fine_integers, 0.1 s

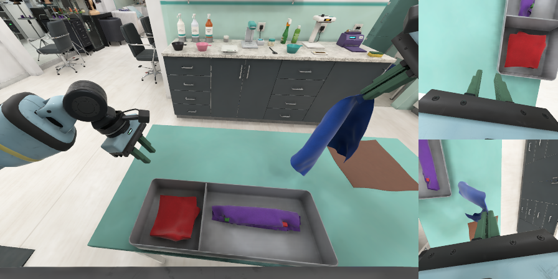R 472 -346 1189, 41 7 -91, 90 11 41, 2. L 467 189 982, 5 -32 -95, -98 18 -12, 28. Base. Head 0 46. Camera 179 0 1347, 70 0 -72, 0 -100 0
47246,-34640,118931,18803,21201,4754,225,46736,18869,98178,18629,-22816,4289,2794,0,0,0,-8,8007

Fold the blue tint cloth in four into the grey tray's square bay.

49117,-30393,119711,17041,22289,5207,302,48336,18887,98271,18547,-22704,4474,2794,1,-2,0,-11,8007
